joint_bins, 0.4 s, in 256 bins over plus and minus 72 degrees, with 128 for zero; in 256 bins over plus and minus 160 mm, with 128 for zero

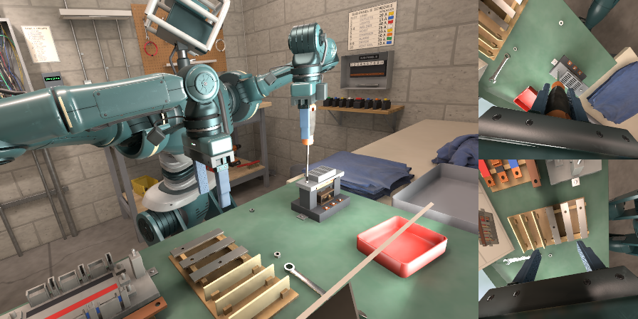R joints 116 68 -99 135 -73 94 -4, 308 -241 172, 0 0 -100, -95 32 0, 70. L joints 110 21 -87 100 110 -96 -89, 392 28 234, 0 0 -100, -18 98 0, 33. Torso joints 374. Base. Camera 643 -582 401, -58 75 -33, 81 58 -10

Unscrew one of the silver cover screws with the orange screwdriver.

128 128 128 128 128 128 128 163 136 129 119 129 133 135 210 0 129 128 128 128
